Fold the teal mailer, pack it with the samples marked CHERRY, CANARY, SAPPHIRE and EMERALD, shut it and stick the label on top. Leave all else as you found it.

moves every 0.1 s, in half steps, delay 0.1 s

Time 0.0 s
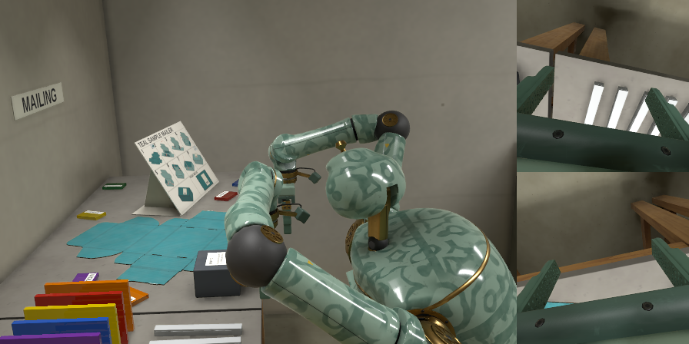C516 R513643612501600500498500400110e583573598 L496635509500600500498500400110e493587438

hold
R501496498 L503496500
R503490500e503494503 L503490500e506490499
R503482500e505486507 L503482500e510480500
R503474500e505478507 L503474500e514472499
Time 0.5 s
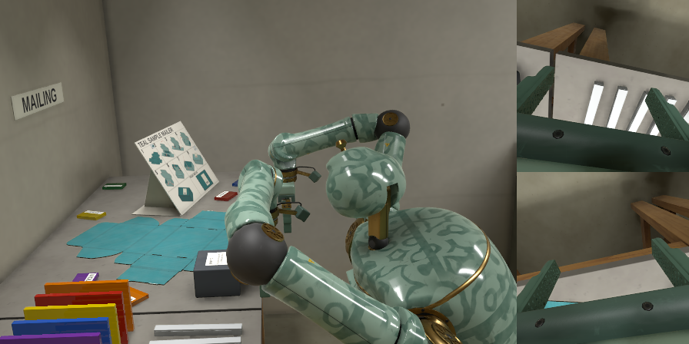C516 R513642612501600500498500400110e583573598 L496633509500600500498500400110e494586438

R503468500e504470508 L503468500e516466500
R503462500e505464509 L501462498500500503500e518460500
R503454500500500503500e506460508 L503454500e521454499
R503448500e506458505 L503448500e523452501
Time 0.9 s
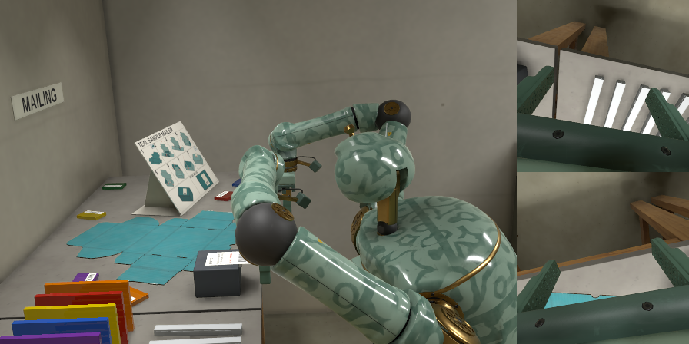C516 R513634612501600500498500400110e584566600 L496625509499600500498500400110e498579438

R501448498e503458505 L501450498e523452501
R501456498e501460508 L500456500e520456501
R500458500e501460508 L502458501e519458503
R502458501e502460507 L503458500e519458503
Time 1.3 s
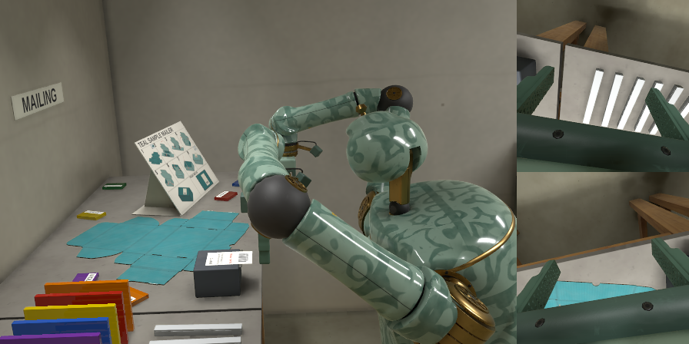C516 R514623612500600500497500400110e585557601 L496615509499600500498500400110e502568438

R503456500e502460507 L501456498e517458501
R501456498e502460507 L501456498e519456503
R500460500e499460507 L500460500e516458503
R500458500e501460506 L500460500e516460503
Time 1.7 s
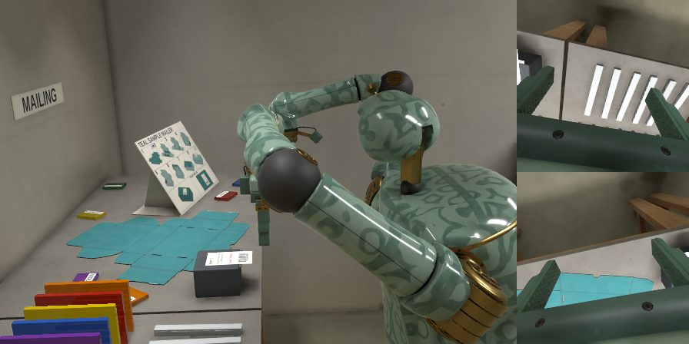C516 R514613612500600500498500400110e586546603 L497604509499600500498500400110e507557438

R500458500e501460506 L500460500e516460503
R501460498e501462506 L501462498e516460503
R501462498e501464506 L501462498e514460502
R500462500e501464506 L500460500e513462503
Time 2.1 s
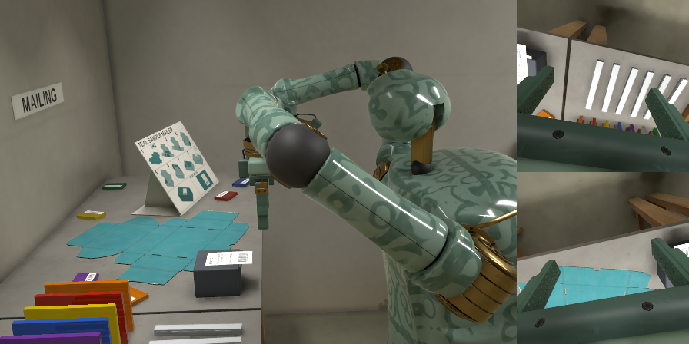C516 R514605612500600500498500400110e586539604 L497597509499600500498500400110e510550439

R500460500e501462506 L500460500e513462503
R503458500e501460506 L500458500e515458504
R503454500e500458503 L501456498e515456504
R500456500e499460504 L501458498e513458503
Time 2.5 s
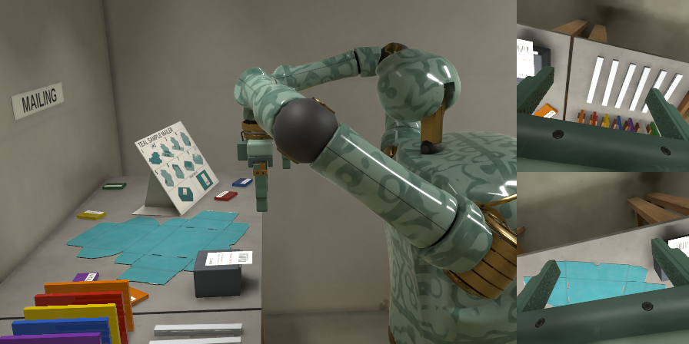C516 R514596612500600500497500400110e586531605 L496588509499600500498500400110e513541440

R498460499e499462504 L500460500e513460503
R498460499e499462504 L499460502e512460505
R500458500500500500500e499462504 L500458500e512460505
R503458500e500462503 L501458498e512460505
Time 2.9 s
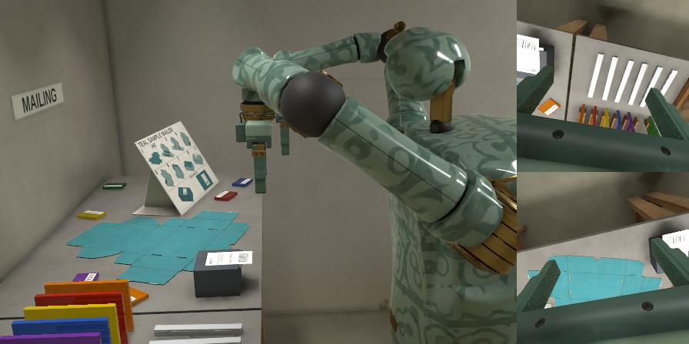C516 R513587612500600500498500400110e586522606 L496579509499600500498500400110e516532440

R501458498e500462503 L501458498e512460505
R500460500e499462502 L500460500e510462503
R500462500e497462503 L500462500e510462503
R500460500e499462504 L500462500e510462503
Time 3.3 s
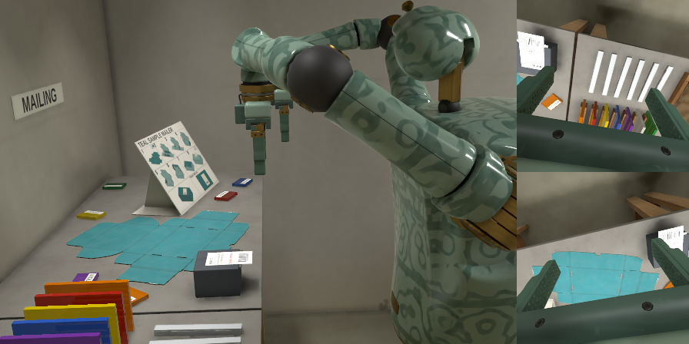C516 R513577612500600500497500400110e586511606 L496569509499600500498500400110e519521441

R500460500e499462504 L500460500e507462504
R500458500e497462503 L500458497e509460505
R500460500e497462503 L498460499e510460503
R501460498e497462503 L500462500e509462505
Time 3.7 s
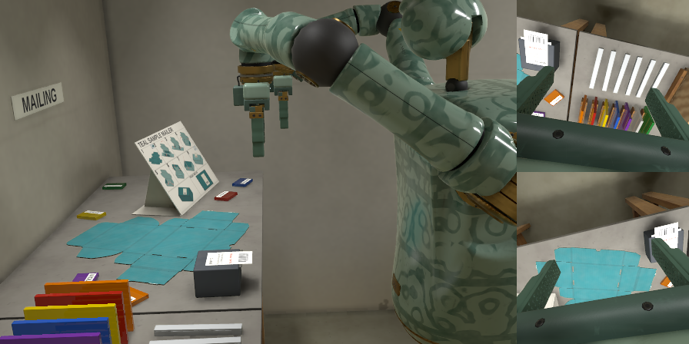C516 R513570613500600500497500400110e586505607 L496561509499600500498500400110e521515442

R501464498501500498500e496464505 L500464500e505464504
R500470500e496466507 L500470500e503466503
R498478499e498474506 L500478500e503472503
R498484499e499486504 L500486500500500497500e502484501
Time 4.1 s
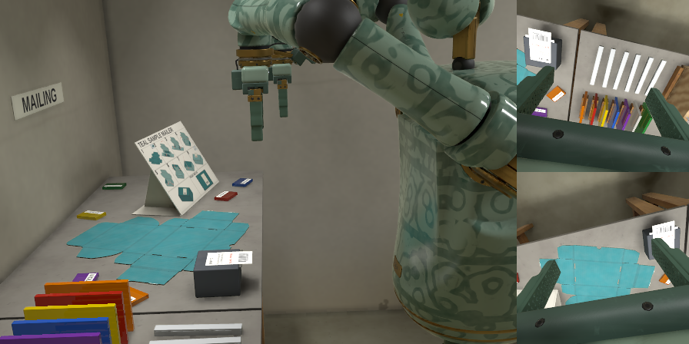C516 R513562612501600501497501400110e585496608 L496554509499600500498500400110e522505442

hold
L500496500500500500500
hold
hold
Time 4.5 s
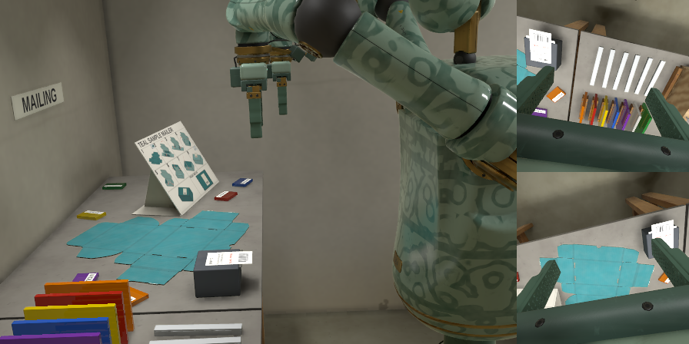C516 R513562612501600501497501400110e585495609 L495553509500600500498500400110e522505443

hold
L501498498
B502496498
B506487495
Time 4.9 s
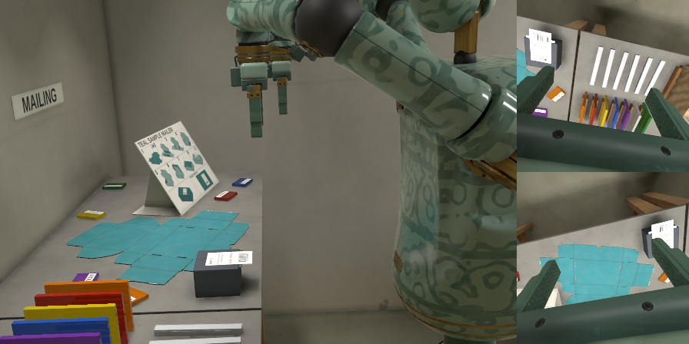C516 R513561613501600501497501400110e585495609 L496553509500600500498500400110e522505443

B512475491
B516465488
B520457485
B523451482
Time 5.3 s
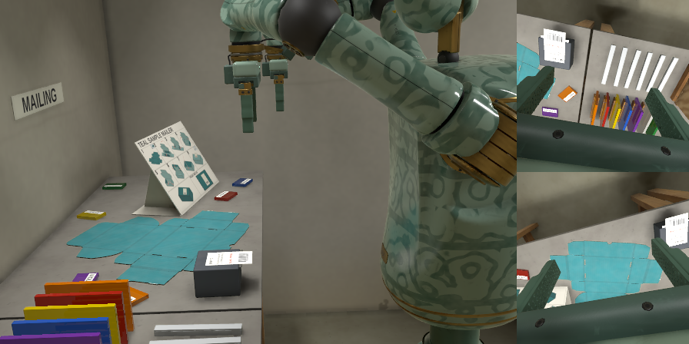C516 R511561630501600501494501400110e583495624 L490553528500600500494500400110e514505461

B525446480
B525444479
B525444480
B525447481
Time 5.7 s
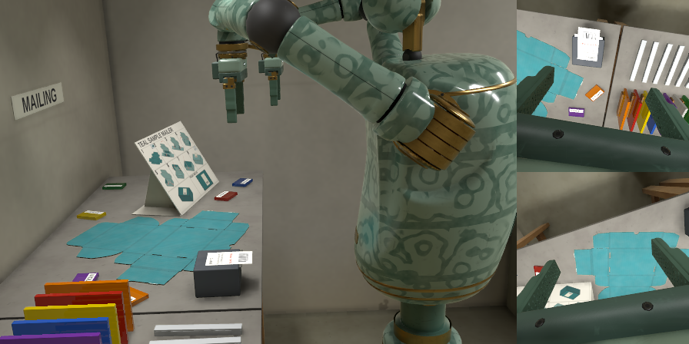C516 R510561656501600501488501401110e581495643 L483553555500600500489500401110e505504483

B523452482
B519459484
R502496494500500500500 B515468488
B510478492
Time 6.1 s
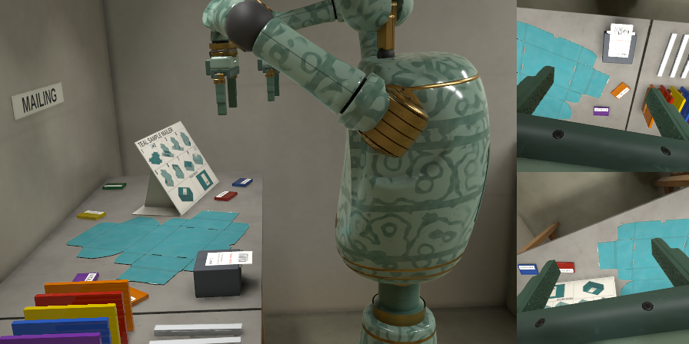C516 R510562682501600500483500401110e581495665 L478553582500600500484500401110e495504510

B505488496
B503495498
B505494498
B509488495
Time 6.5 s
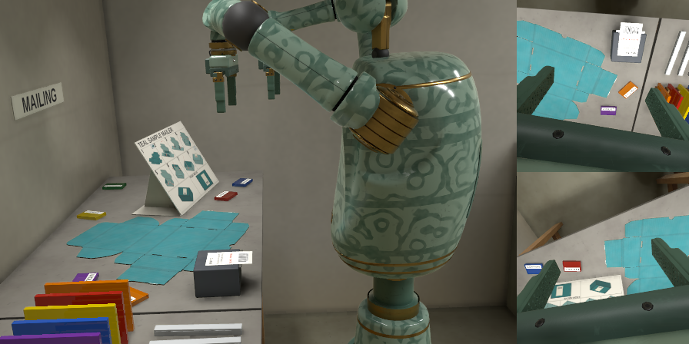C516 R510561687501600500482500402110e581495672 L477553588500600500482500402110e493504518

B513480492
B517474490
B520469488
B523465486
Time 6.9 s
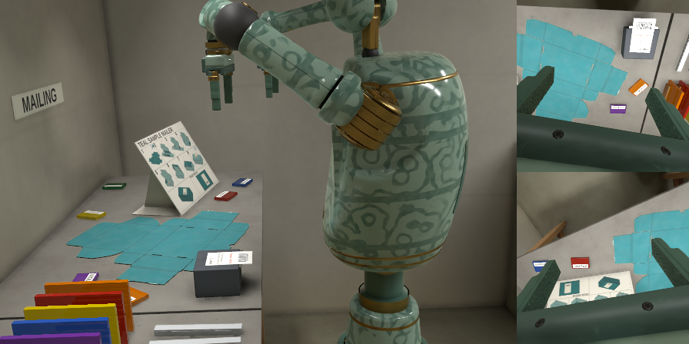C516 R509562700501600500479500402110e579495681 L473553601500600500480500402110e488504528

B526462485
B527460484
B527459484
B527459484
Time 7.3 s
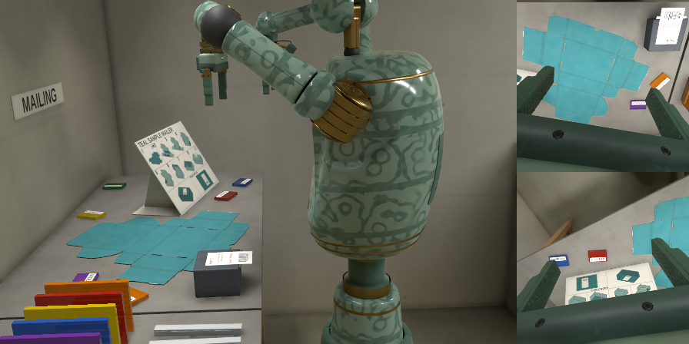C516 R508562721501600500475500403110e577495699 L468553625500600500475500403110e480504551

B527460484
B525463485
B523466486
B520470488
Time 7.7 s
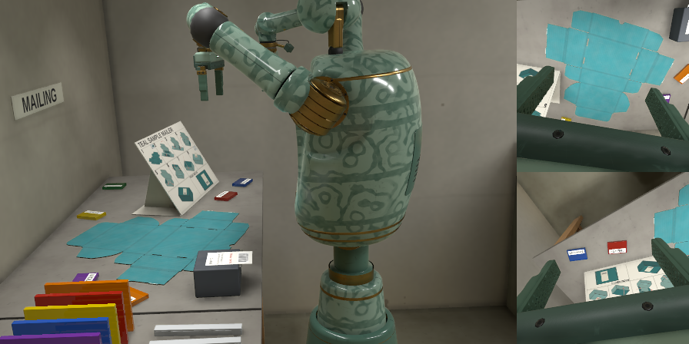C516 R508562743501600500470500405110e576495718 L463553649500600500471500404110e471504575

B517475490
B513481493
B509487495
hold
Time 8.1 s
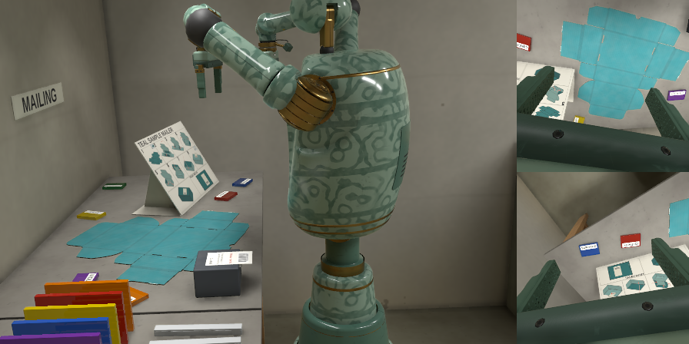C516 R508562757501600500467500405110e576495731 L461553664500600500468500405110e466504592

hold
hold
hold
hold
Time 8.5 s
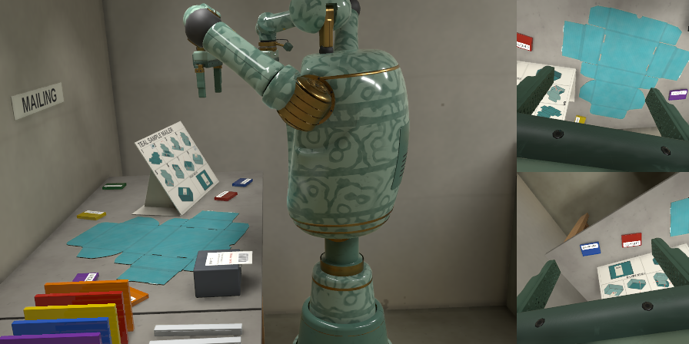C516 R509561756501600500467501405110e576495732 L461553663500600500468500405110e466504592

hold
hold
L503502500503498497500
L506506505505494494500
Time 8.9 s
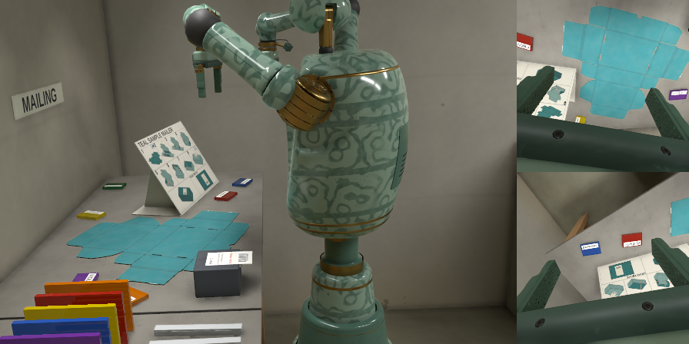C516 R509561757501600500467500405110e576495732 L461553664500600500468500405110e466504592

L509510510509490489500e491506492
L513514513513486485500e487508487
L517514517515480479500e483514486
L522514521517474473500e479520485
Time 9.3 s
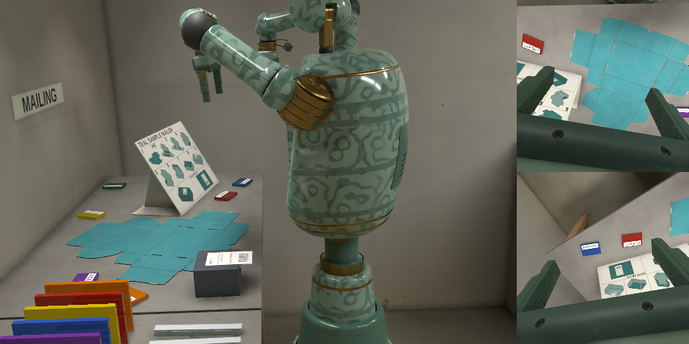C516 R509562757501600500467500405110e576495732 L463556667509599508477510403110e464506591

L525512526518470468500e477524481
L527510530519464461500e474530478
L530506533520458454500e472532474
L530498536519450446500e470536470
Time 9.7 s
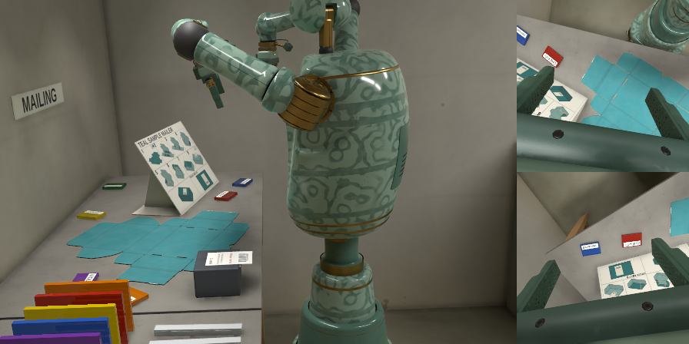C516 R509561757501600500467500405110e576495732 L469559673530591527507526404110e459511587

L526488537518444437500e470538467
L516480540515438429500e470544464
L505472541510432420500e470550464
L489466538504430410500e472552461
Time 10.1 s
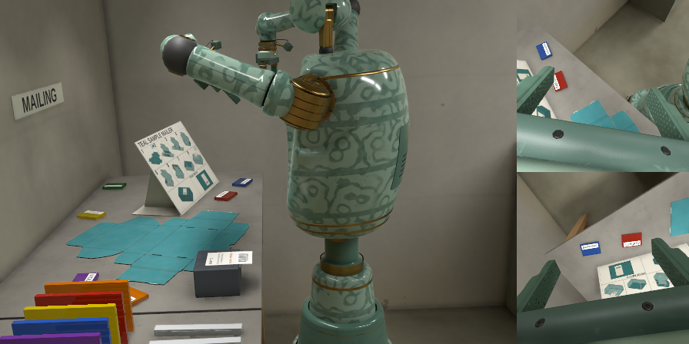C516 R509561757501600500467500405110e576495732 L473555683553561559565515426110e451522579

L470464533501428402500e475554458
L450468526497426394500e477556455
L425478518492424384500
L404494506489424379500
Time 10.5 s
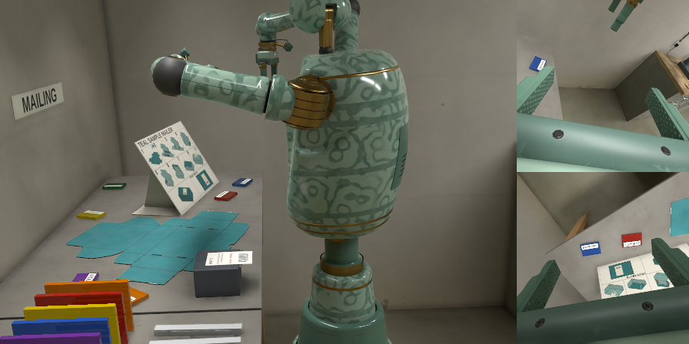C516 R509561757501600500467500405110e576495732 L465549689547526584584459465110e448531572

L390516492487424375500
L380544478487424369500
L379572461487426369500
L385600444487426372500
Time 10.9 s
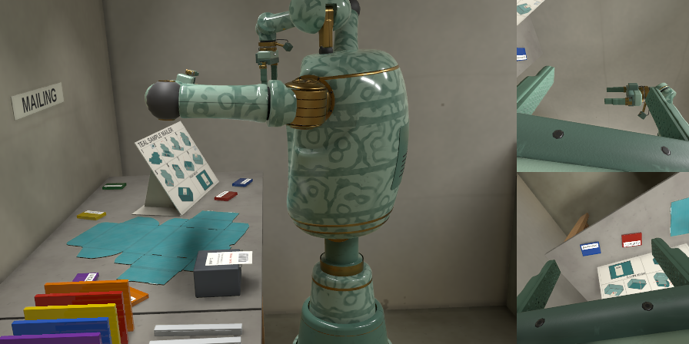C516 R509561757501600500467500405110e576495732 L437557685502508600505400508110e445546559

L400624427486426376500e505556450
L422642412485426381500e508546452
L447652398484424385500
L474658387480424392500
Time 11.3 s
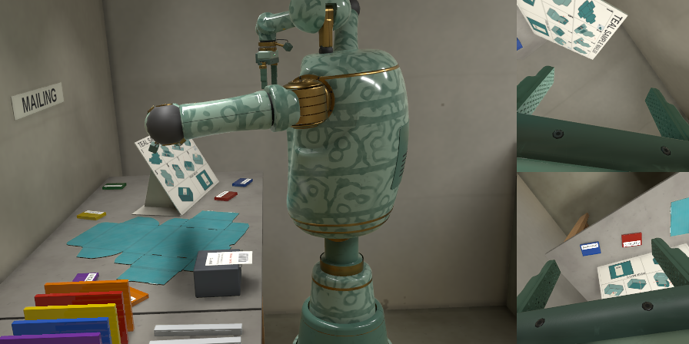C516 R508561757501600500467500405110e576495732 L420583669469531590428431499110e446555550

L499656379479426400500
L523646376476428410500
L542632374473432420500
L557614378472438430500e519524461
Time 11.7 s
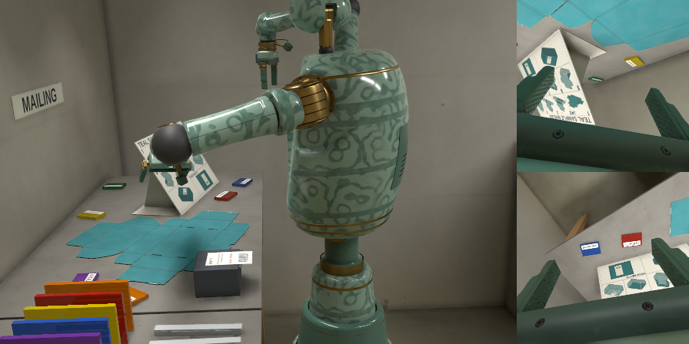C516 R508561757501600500467500405110e576495732 L421616643463570562410491456110e449564540

L567598384471442437500e520528467
L570580394469448446500e517520470
L569564401470454454500e516516474
L566548412472460461500e516514477
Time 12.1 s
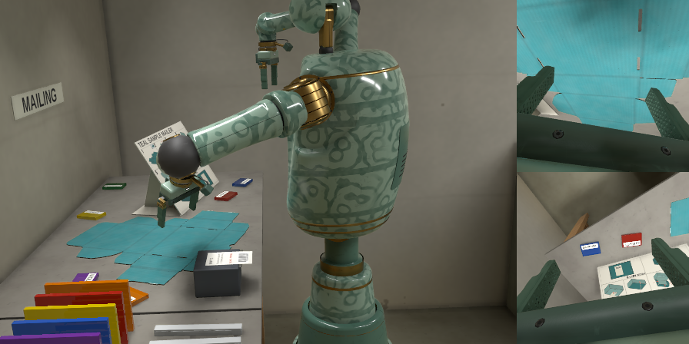C516 R508561757501600500467500405110e576495732 L437638616483594529443514419110e455571530

L560534425474468468500e514512480
L551524438478474476500e510508485
L541518451481480482500e507506488
L529510465486486486500e506504492
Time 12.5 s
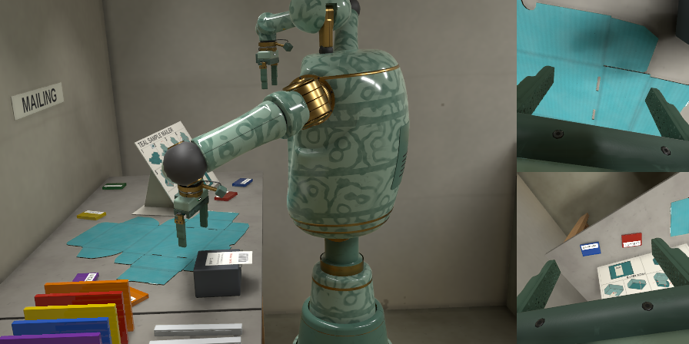C516 R509561757501600500467500405110e576495732 L449644601498599511464509407110e458573526

L521506478492492491500
L509502489495496496500
L503500497
hold
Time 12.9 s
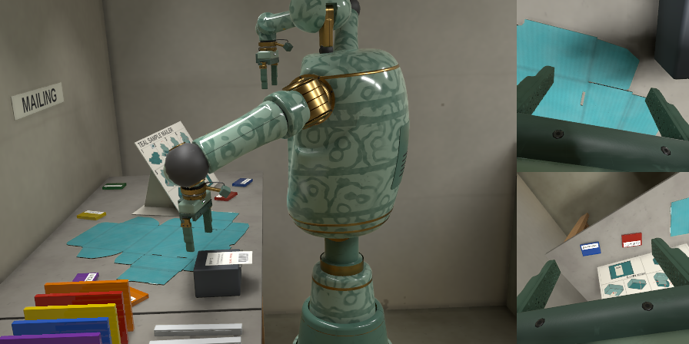C516 R509561757501600500467500405110e576495732 L452645598502600506468507405110e458573525

hold
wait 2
R505504504500502500500
R512514510497508500500 L500500500
R521526515496512502500e520526517
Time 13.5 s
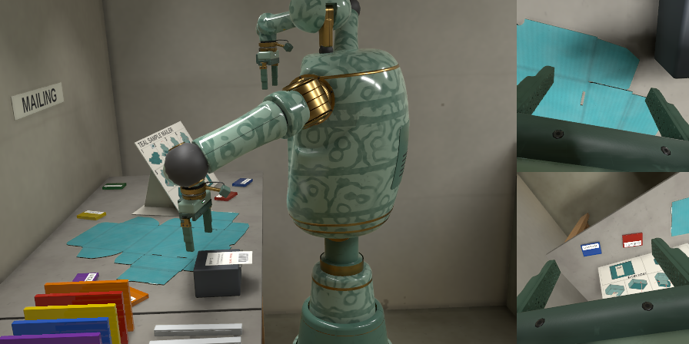C516 R510563758501600499465500406110e577496732 L451645598502600507468507406110e458573525

R527538520493516502500e529540527
R532552524490522502500e531550531
R535568521489524501500e532560534
R533584514486526498500e531574538
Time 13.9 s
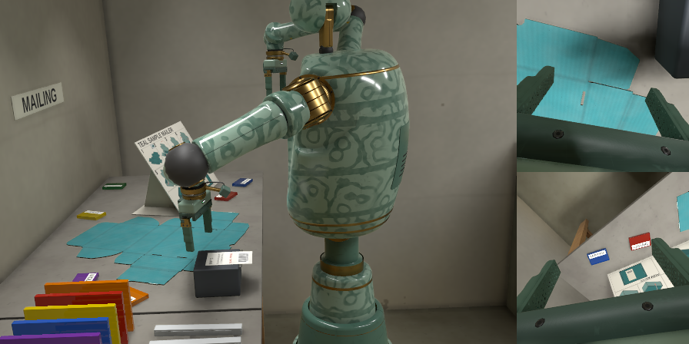C516 R516572762499600494453494412110e582503737 L451645598502600507468507406110e458573525

R526598503484526497500e526586540
R516612490483524496500e519598539
R505624473481522495500e508608538
R489628454482518493500e495616535
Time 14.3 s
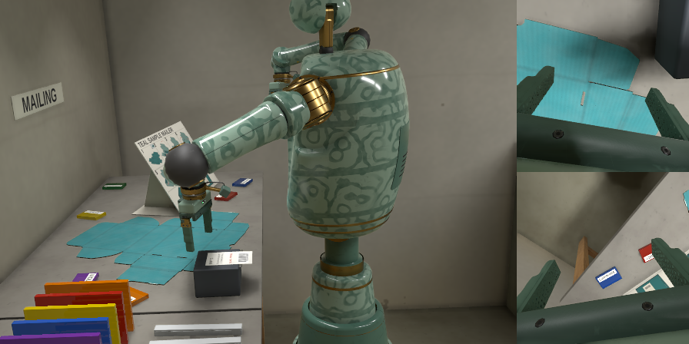C516 R521595761499598481437485424110e588522746 L452645598502600507468507406110e458573525

R473628433482512493500e477622531
R458624413484506492500e458620525
R442614397486500491500e440618515
R432602381491494492500e424610507
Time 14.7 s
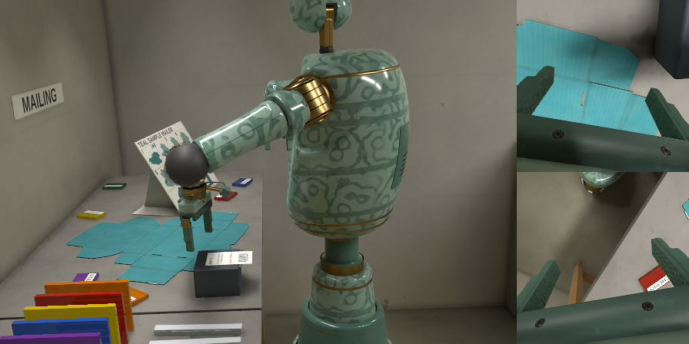C516 R514624745503595468430479432110e583548752 L452645598502600506468507406110e458573525

R421584370497490495500e408596499
R421566364500486497500e398582488
R423550361504482501500e390568479
R429536363509480505500e387554471
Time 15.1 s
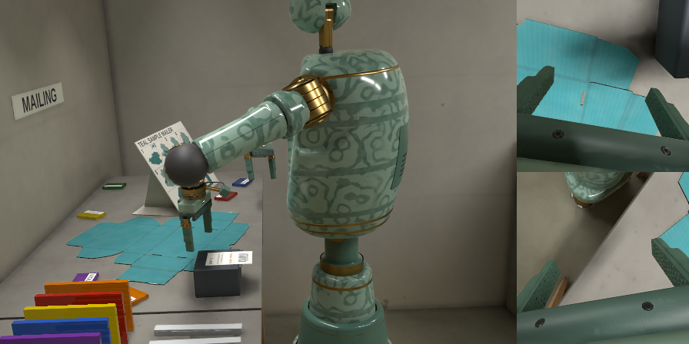C516 R497641716510594466435480426110e563571752 L451645598502600506468507406110e458573525

R435524368512478507500e386536465
R442512379514478509500e390520460
R450504391514478512500e398510457
R461500403515480513500e411502457
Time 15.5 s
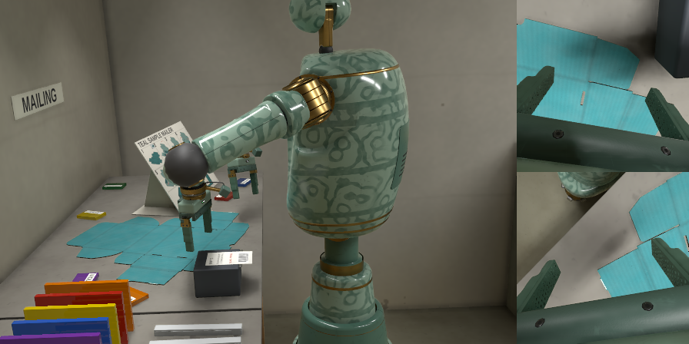C516 R483646688510597477450485415110e537579744 L451645598502600506468507406110e458573525

R468496416514482514500e421494458
R474494431514484514500e434490463
R481494445511488512500e447490467
R486496457509490510500e459490471
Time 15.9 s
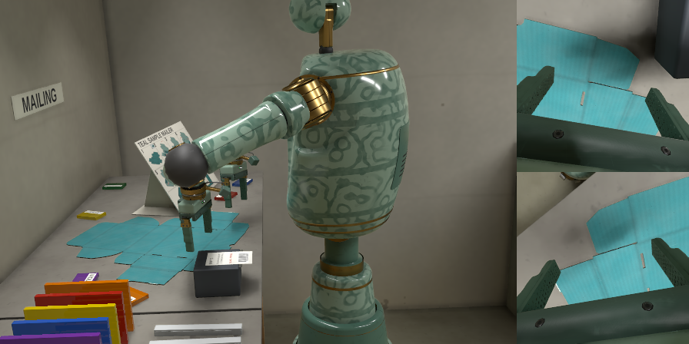C516 R476646671503599489463491408110e519578735 L451645598502600506468507406110e458573525

R490496471506492508500e473490480
R496496483503496505500e483494489
R499498492e493498496
hold
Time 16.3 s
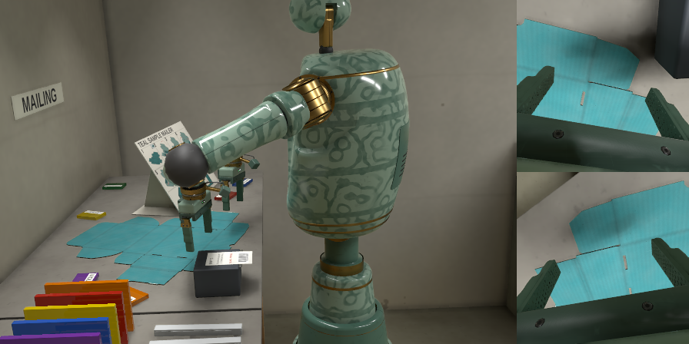C516 R474645665498600494468493406110e512576730 L451645598502600506468507406110e458573525

hold
hold
hold
R497534503500498500494 L493530499501500498494
R495568503500498500490 L483560499501500498490
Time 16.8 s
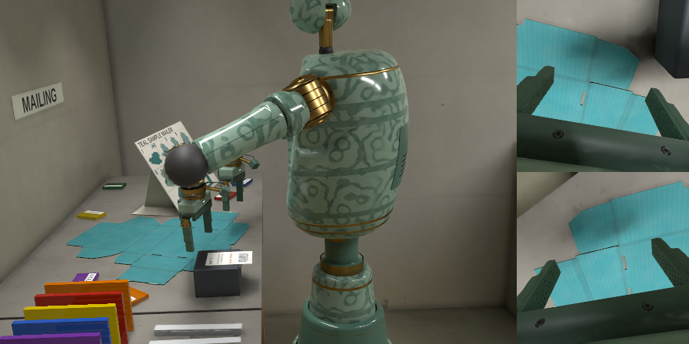C516 R474646665498600493468493406110e512576730 L451646598502600507468507406110e458573525

R495576503 L483568499
R495568503 L486558498500498500500
R499550502 L493544499
R502530501500500503500 L497528500
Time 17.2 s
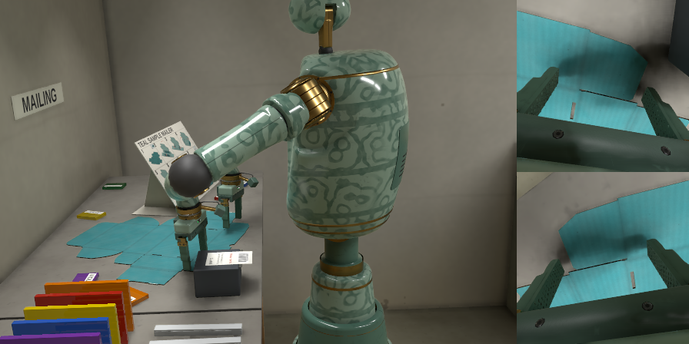C516 R473662666499600493469493405100e514585727 L447660598503600507469507405100e459579528

R502514501 L501512498
hold
hold
R499504494 L503504505
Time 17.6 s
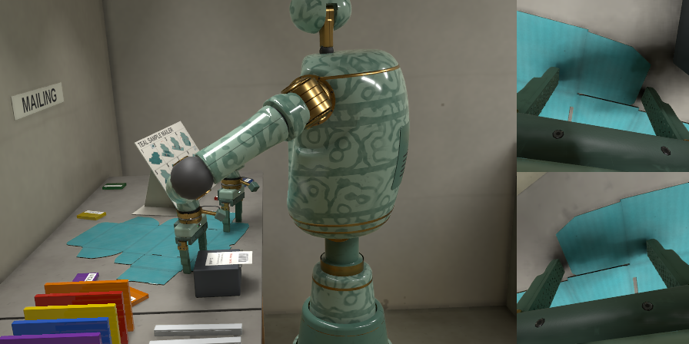C516 R473663666498600495469494405099e514587725 L447661598502600506469506405099e460581529

R497502487 L505504512
R496500483 L507502516
R494498482 L507500519
L506500515
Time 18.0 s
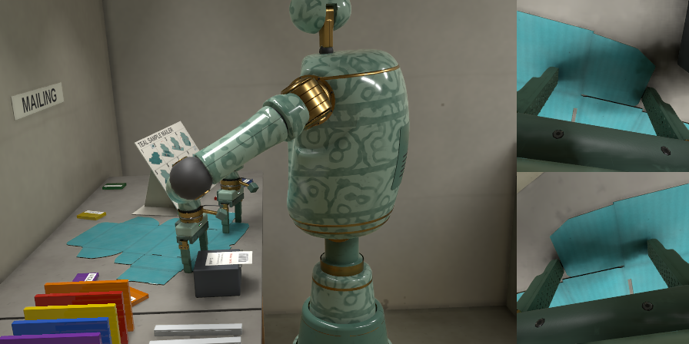C516 R472663664498600495469494405101e513587724 L448662600502600505469505405101e459582530

hold
hold
hold
R499488492 L504488511
R499476492 L504476511
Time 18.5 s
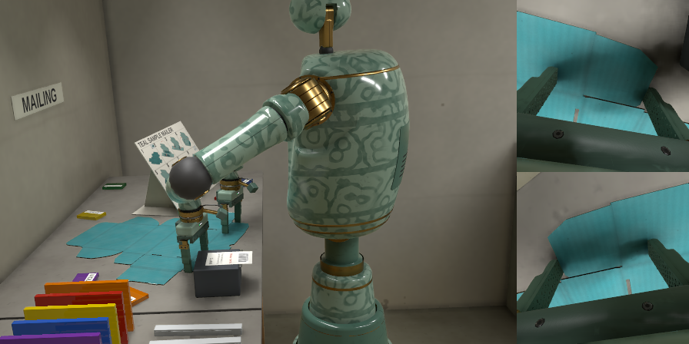C516 R472663664498600495468494405102e512587724 L448662600502600505469505405103e459582531

R497470487 L505470512
R497468485 L508468515
R497468482 L509468518
R498472483 L506472515
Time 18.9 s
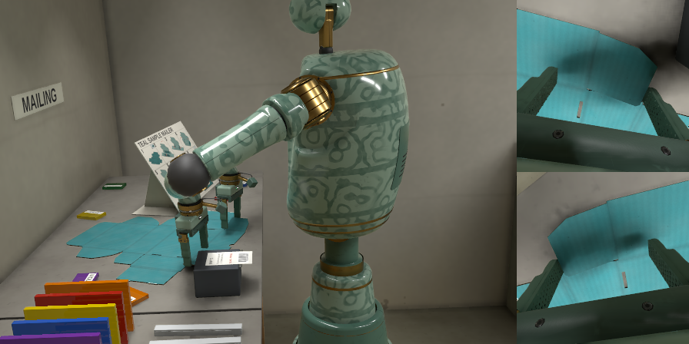C516 R472658663498600495468495405103e511584725 L448656601502600505469505405103e458579531

R505492507 L499492494
R511514527 L492514472
R510534526 L493534474
R504540508 L499540492
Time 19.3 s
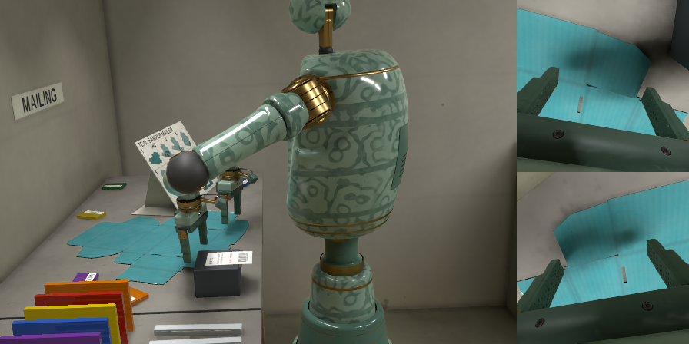C516 R473657666497600494469493405100e514584727 L447656598502600506469507405100e459579528

R498528496 L503528505
R496508489 L504510511
R496500486 L505500512
R497500487 L505498512
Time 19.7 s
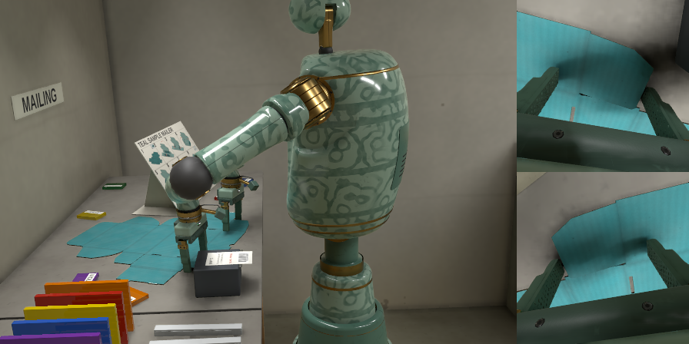C516 R472662665497600493469493405100e514587725 L448661599503600507469507405100e459581529

R499498492 L502498510
hold
hold
L503498505
